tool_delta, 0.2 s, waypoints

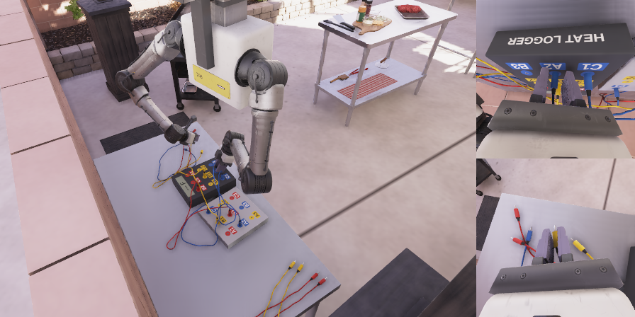R -245 1076 1316, 46 63 63, 80 1 -59, 11. L -110 1089 1099, -43 89 -12, 28 0 -96, 26. Base. Camera 1163, -1 68 73, 100 2 0

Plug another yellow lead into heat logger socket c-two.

R518509478499482501489 L500500499 B500500500
